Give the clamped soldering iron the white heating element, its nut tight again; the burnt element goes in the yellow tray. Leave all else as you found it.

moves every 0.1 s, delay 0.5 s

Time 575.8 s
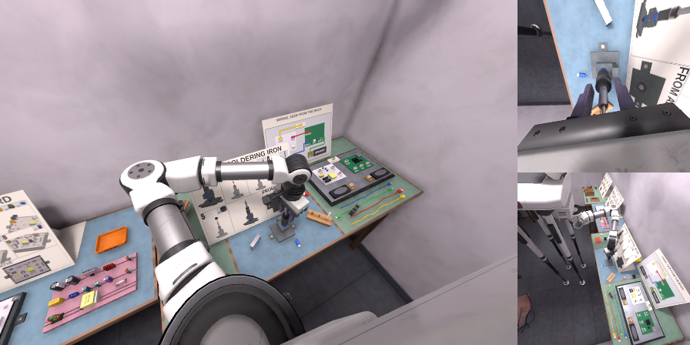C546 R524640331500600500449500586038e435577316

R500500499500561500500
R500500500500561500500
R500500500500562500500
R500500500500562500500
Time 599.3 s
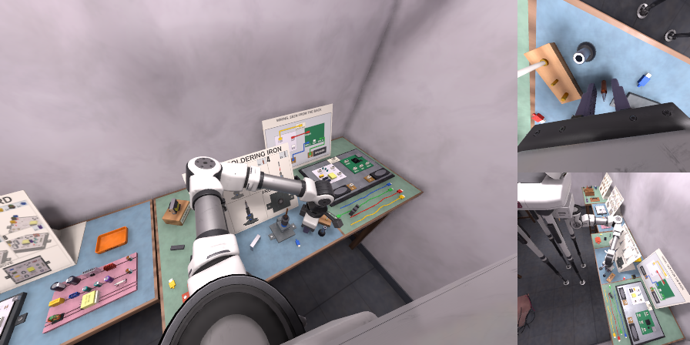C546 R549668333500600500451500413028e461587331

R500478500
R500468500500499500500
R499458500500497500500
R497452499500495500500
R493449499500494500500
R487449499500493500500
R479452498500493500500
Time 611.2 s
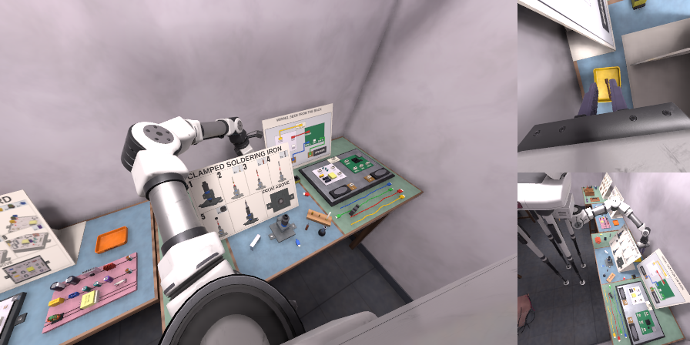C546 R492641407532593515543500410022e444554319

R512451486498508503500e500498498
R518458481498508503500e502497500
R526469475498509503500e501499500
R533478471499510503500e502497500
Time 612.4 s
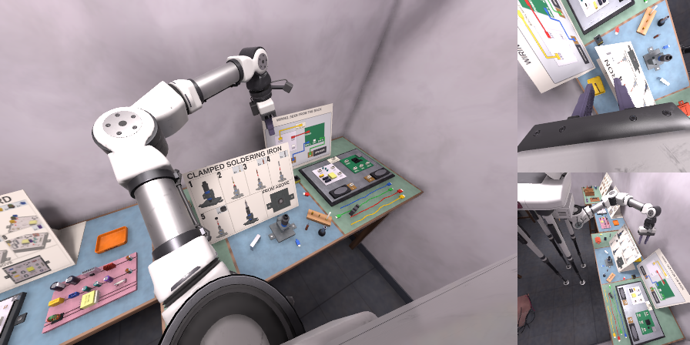C546 R512589389525597505517500401036e444546315

R541524468500513505500
R541527468501513505500
R539530470501513504500
R537532471501512504500
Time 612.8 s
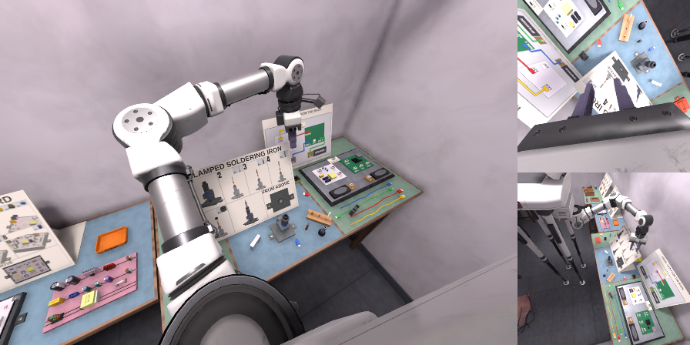C546 R531594374518598500498500400036e450547319

R534536473501512504500
R531540475501511504500
R527545478501510503500
R523548481501509503500
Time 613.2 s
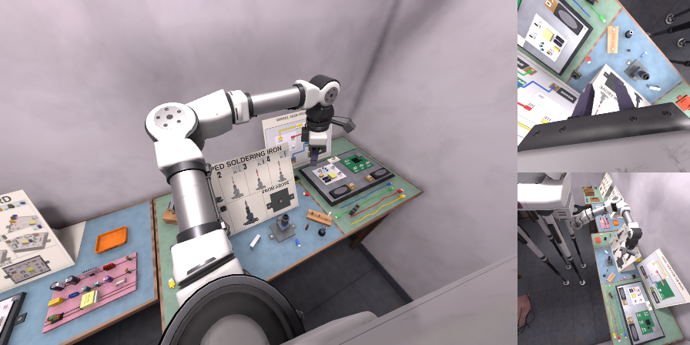C546 R548603361510599497479500402036e460548325

R518550486502508502500
R513550490502506502500e519516507
R507543495501503501500
R503532498
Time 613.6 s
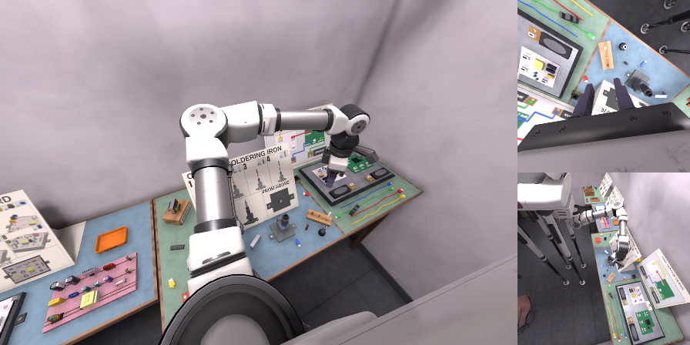C546 R562618349504600498462499407036e472552330

R501522499
R500515500
R500509500
R500505500
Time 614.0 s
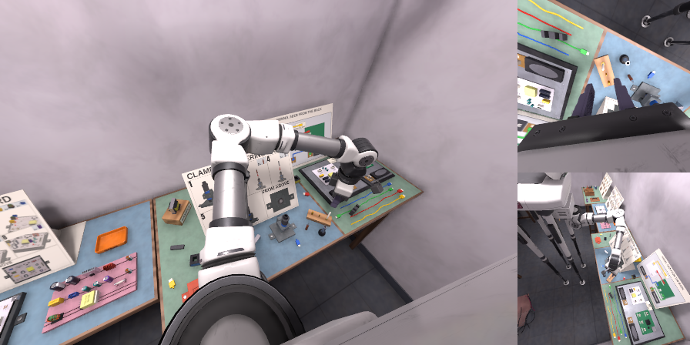C546 R570641342500600500451499413036e484561335

hold
hold
hold
R499503502500500500488
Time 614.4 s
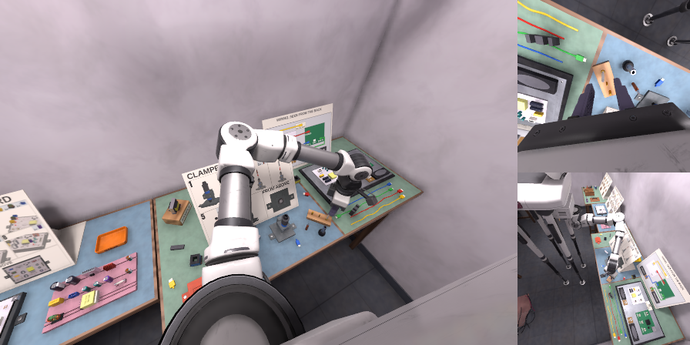C546 R571649342500600500451499413036e485564336

R499508503
R499516503
R499521501
R499521501
R500517500
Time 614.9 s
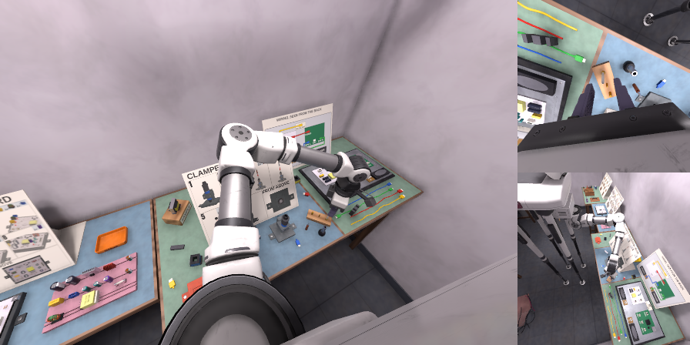C546 R571651342500600500451500413036e485565336

R500512500
R500507500
R500503500
hold
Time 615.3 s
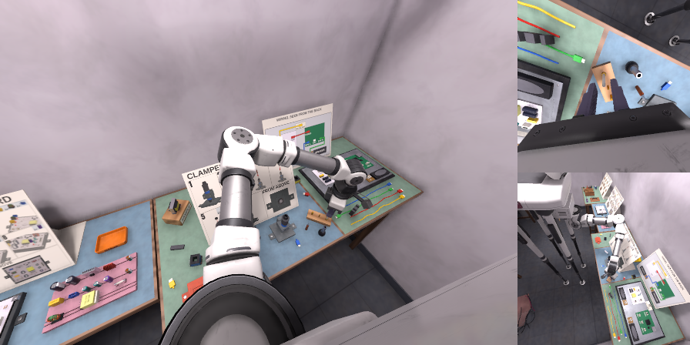C546 R571656343500600500451499413024e485568336

R500500500500500500476
hold
hold
hold
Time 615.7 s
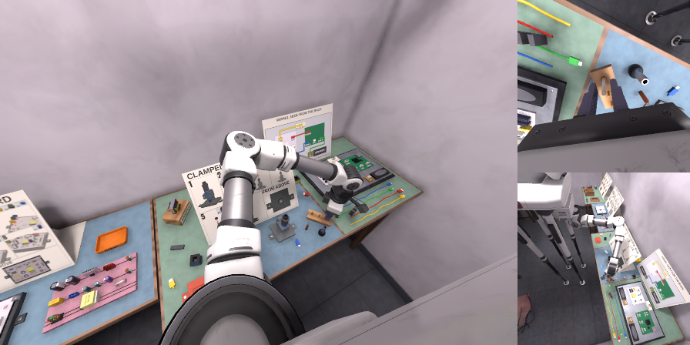C546 R571662343500600500451500413024e486571337

hold
hold
hold
hold
R500497500
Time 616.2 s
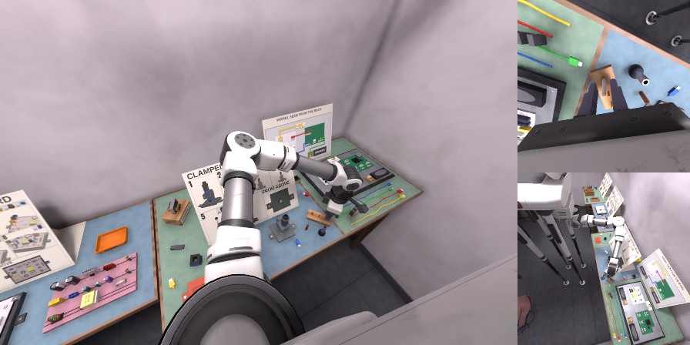C546 R571662343500600500451500413017e486571337

R500492500
R500483500
R499475499500499500500
R496464499500498500500
R493456498500497500500
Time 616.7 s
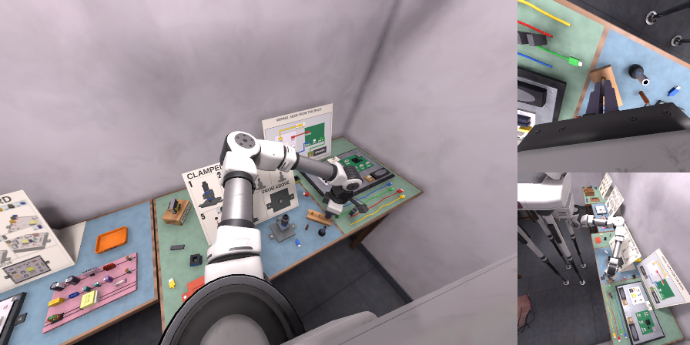C546 R571662343500600500451500413005e486571337

R485452496500496500500
R476453494499495500500
R466457491499495500500
R459464490500494501500
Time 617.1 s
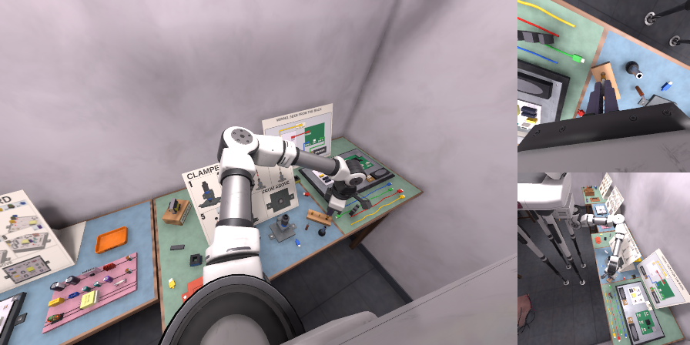C546 R570654343500600500452500412005e485568336

R454472488500494501500
R450479487499494500500
R447487486499495500500e450492473
R447494487499495501500e449505474
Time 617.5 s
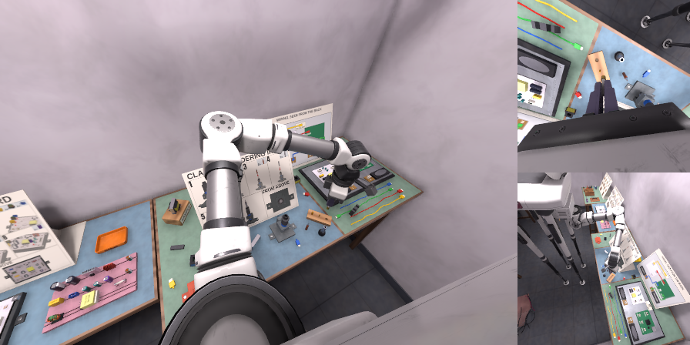C546 R563634341500600500458500409005e477556333

R454502488499496501500e454518479
R463508490500497500500e464517481
R476514494
R488516497
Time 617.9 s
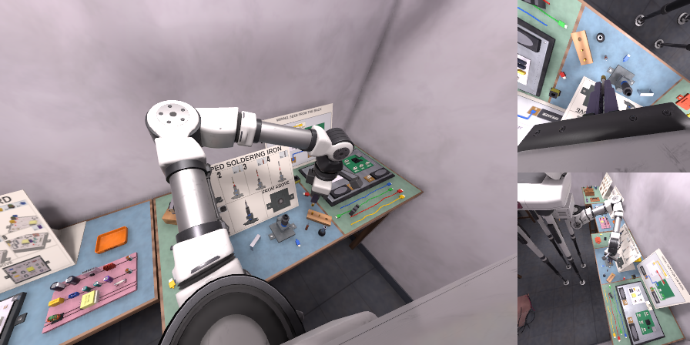C546 R543623336500600500465500406005e459547324

R497514499
R499509500
R500505501
hold
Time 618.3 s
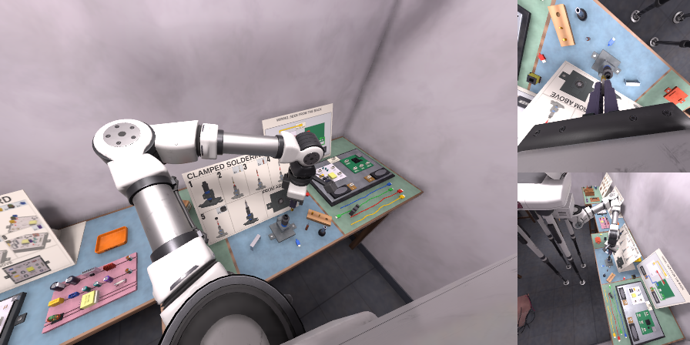C546 R526624331500600500470500405005e440551314

hold
R500500500
hold
hold
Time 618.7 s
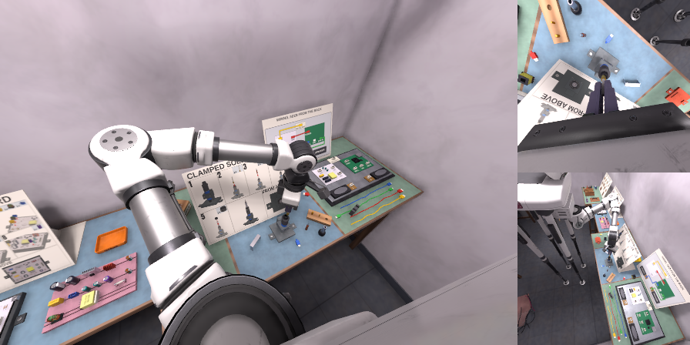C546 R524629331500600500470500405005e437553313

R499501500
R498503500
R497505500
R498506500
R499506500
R499506500
R500505500
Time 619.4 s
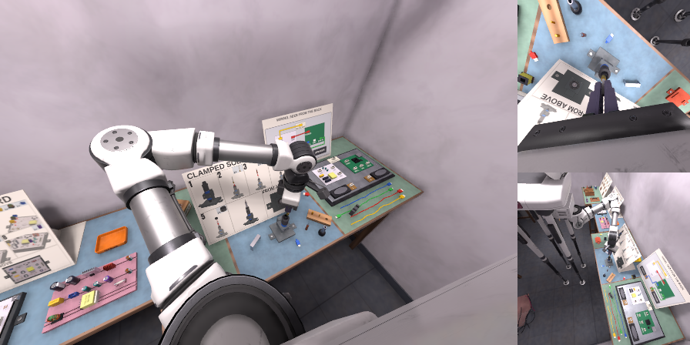C546 R524630331500600500470500405005e437553313

R500506500
R500506500
R500506500
R500506500
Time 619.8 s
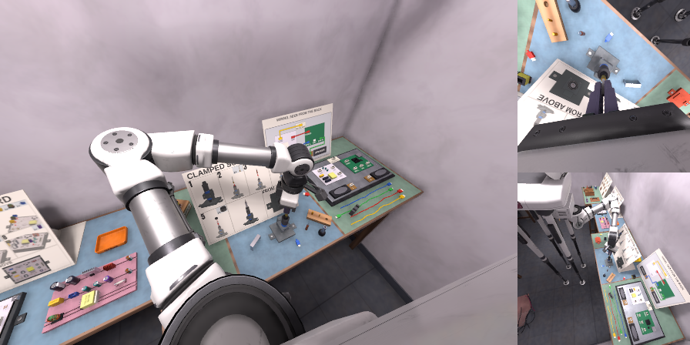C546 R523632331500600500470500405005e437554313

R500506500
R500505500
R500500500
hold
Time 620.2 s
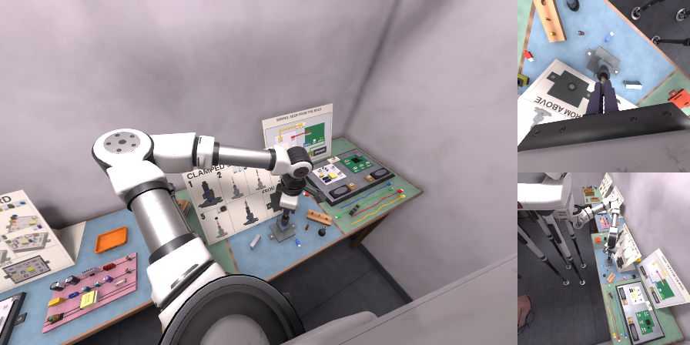C546 R523634331500600500470500405004e437556314

hold
hold
hold
hold
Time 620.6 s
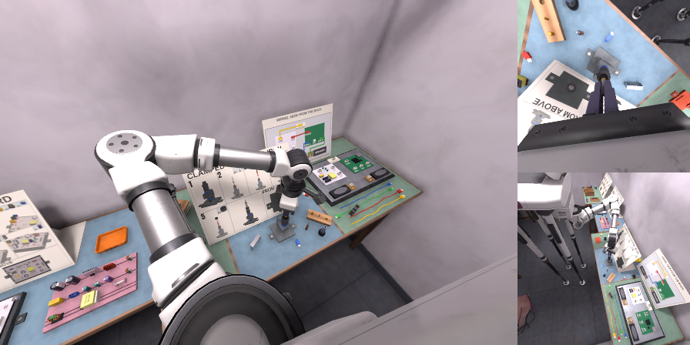C546 R523636331500600500470500405004e437556314

R501500500500500500523
hold
hold
hold
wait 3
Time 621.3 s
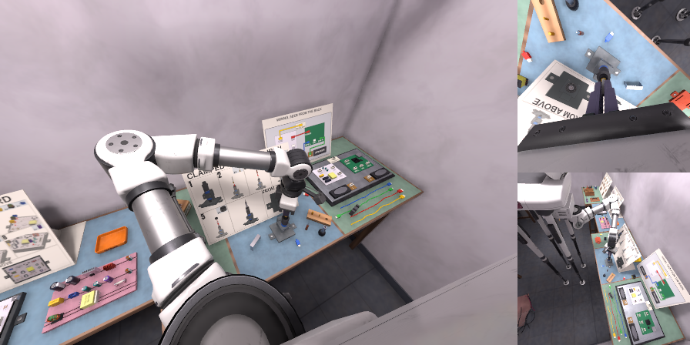C546 R523636331500600500470500405004e437556314

hold
R500498500
R500493500
R500485500
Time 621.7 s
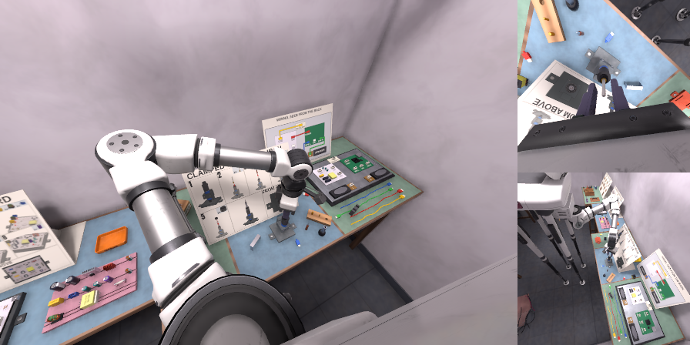C546 R523636331500600500470500405027e437556314

R500477500
R503474500500501500508
R511479501500502500500
R523489502499503500500
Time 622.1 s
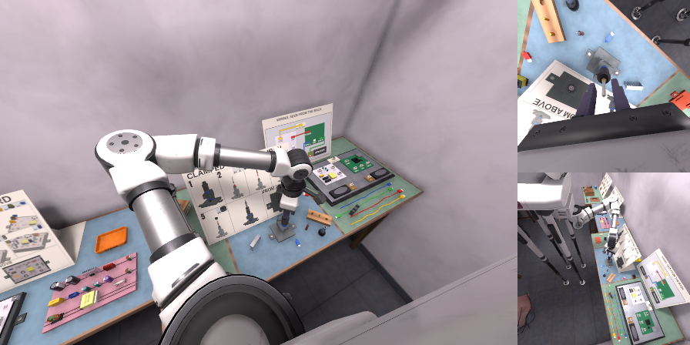C546 R523635331500600500470500405027e437556314

R536501504499505500500
R543513504500507500500
R542527504500508500500
R535538503500508500500e536523526
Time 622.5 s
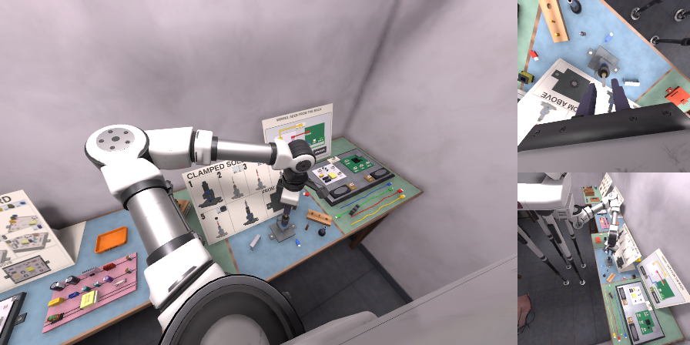C546 R524627331500600500470500405027e437552312

R526545503501508500500e528528521
R516546502501507500500
R508539501
R503528500500502499500
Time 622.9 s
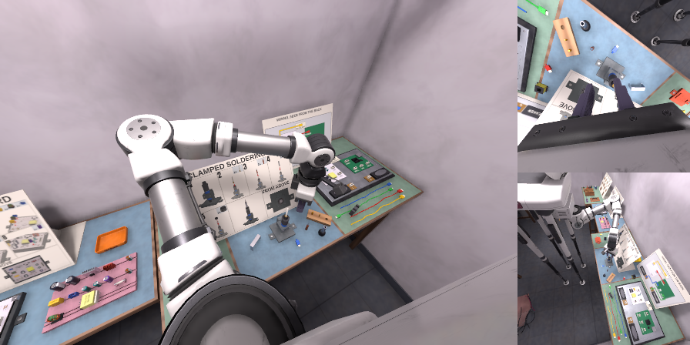C546 R537626332500600499463499407035e449552321

R500519500
R499513500
R500507500
R501504500
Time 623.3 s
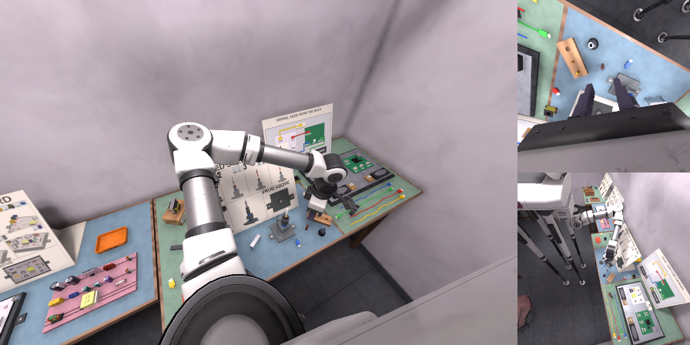C546 R548644333499600499453499412035e461562330

hold
hold
hold
R499504500500500500488
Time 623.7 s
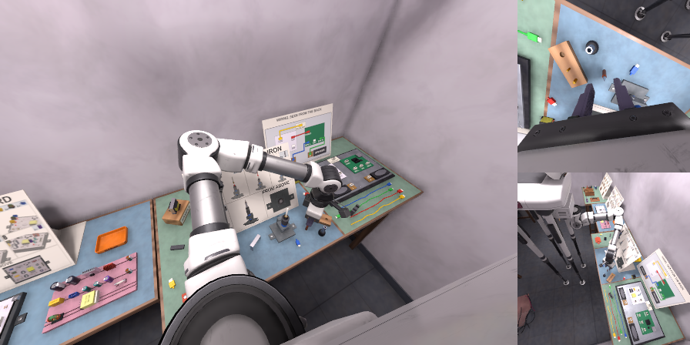C546 R549653333500600499452499413035e462567331

R498510499
R498519499
R499525500
R500525501
R500520500
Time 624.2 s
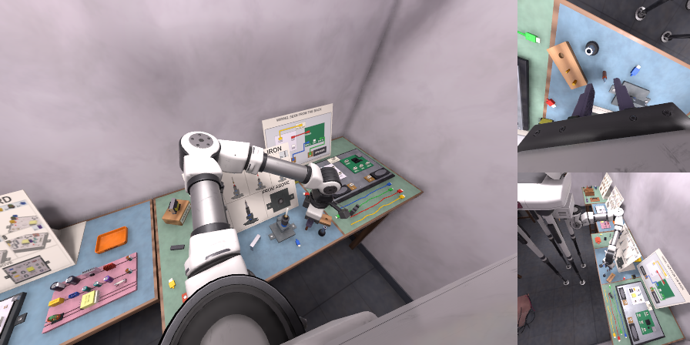C546 R549654333500600499452500412035e463568331

R500513500
R499508500
R500503500
R500501500
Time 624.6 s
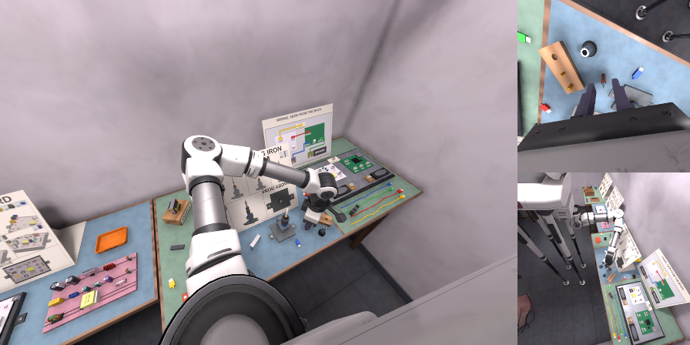C546 R548661333500600499452499412024e463572332

hold
R500500500500500500476
hold
hold
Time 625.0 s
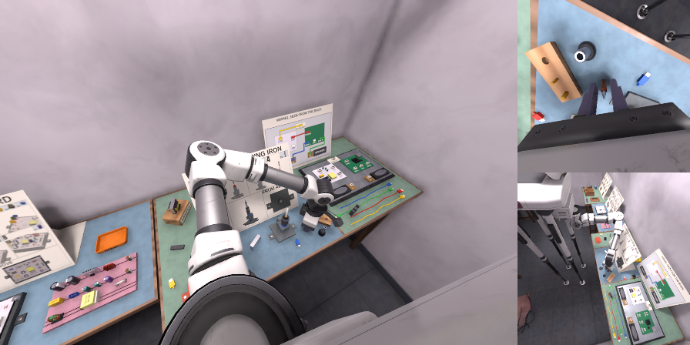C546 R548667333500600499452499412023e464575332

hold
hold
hold
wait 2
R500497500
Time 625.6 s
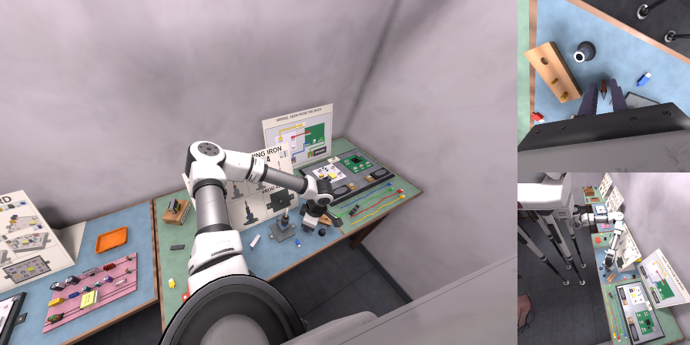C546 R548668333500600499452499412010e464575332

R500493500
R500485500
R500477500
R499466500500498500500
R498457500500497500500
R496451499500495500500
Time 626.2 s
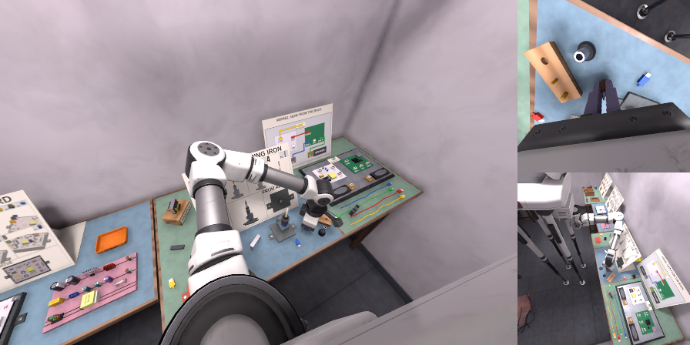C546 R548667333500600499452499412009e464575332

R494448499500494500500
R489448499500494501500
R484449498499494501500
R477452497499494500500
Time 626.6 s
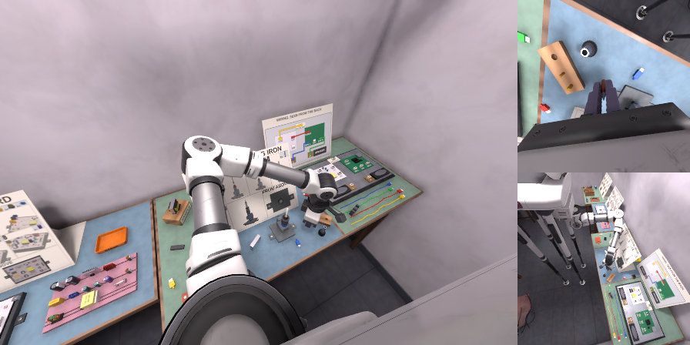C546 R548658333500600500452500412009e462570331

R471457498500494500500
R466467497500495500500
R464478497499496500500e467493474
R468492497499497500500e471500478
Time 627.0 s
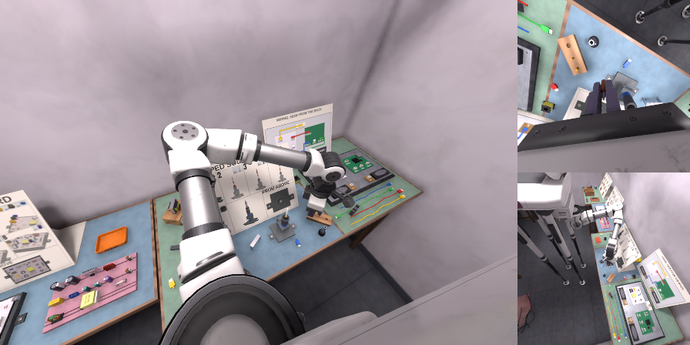C546 R545637333500600500459500409009e458558327

R476504498500498500500e480504485
R487511499500499501500e490507495
R495514500e497505500
R499511500e500504502
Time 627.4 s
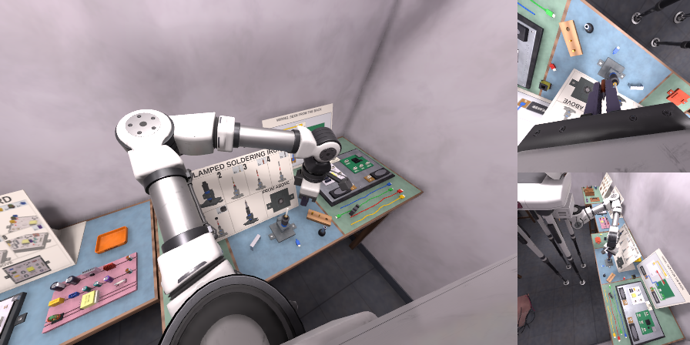C546 R534619332500600500467500406009e446548318

R500507500
R500503500
hold
hold
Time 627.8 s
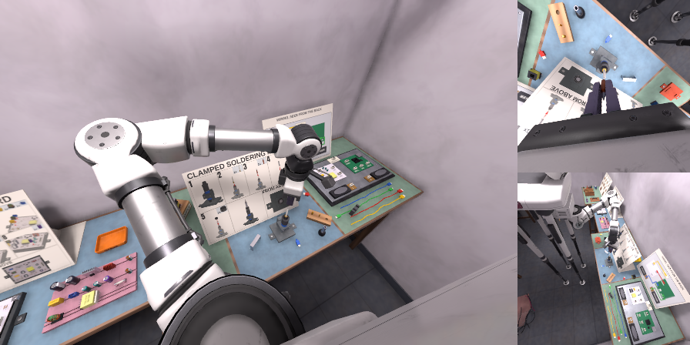C546 R524619331500600500470500405009e437549311

R500500500
R500502500
R499504500
R499506500
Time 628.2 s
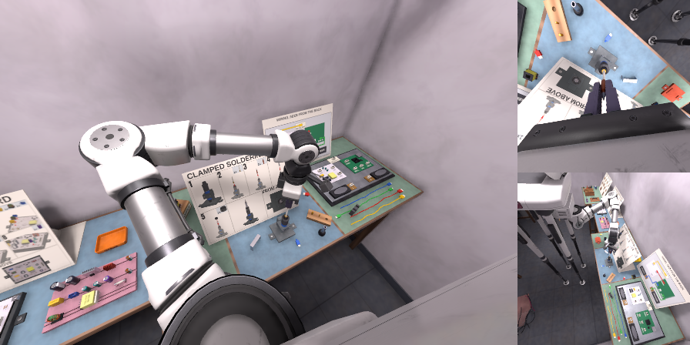C546 R524622331500600499470499405009e437550312

R499506500
R500505500
R500505500
R500505500
R500505500
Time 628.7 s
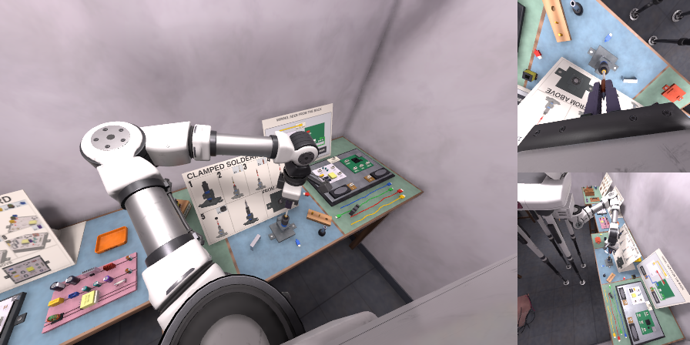C546 R523623331500600499470499405009e437551312

R500505500
R500505500
R500505500
R500505500
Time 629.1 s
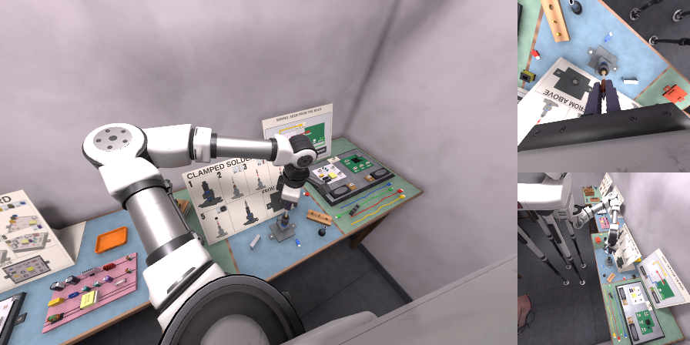C546 R523626331500600499470499405009e437552312

R500506500
R500506500
R500505500
R500505500
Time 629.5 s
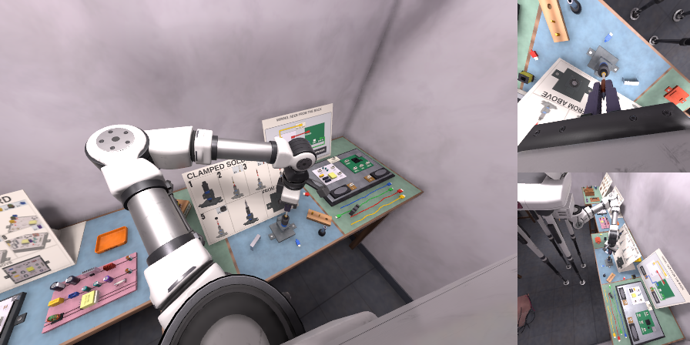C546 R523628331500600499470499405009e437553312

R500505500
R500505500500500500519
R500503500
hold
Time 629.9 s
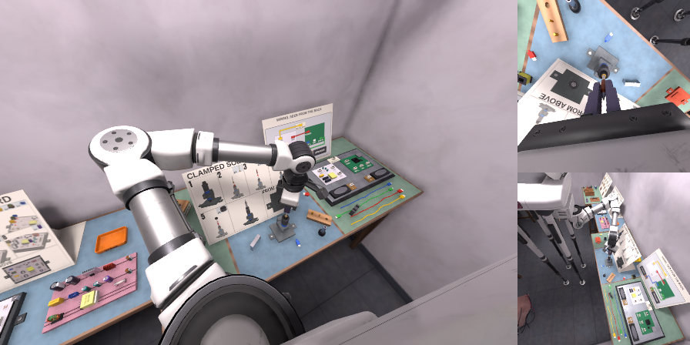C546 R523630331500600499470499405009e437554313

R500500500
hold
hold
hold
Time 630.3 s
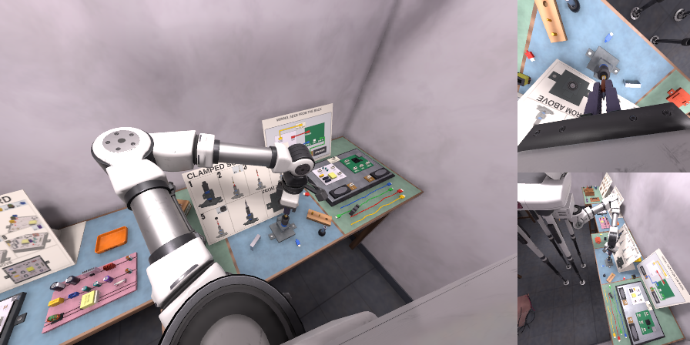C546 R523632331500600499470499405009e437555314

hold
hold
R500495500
R500488500
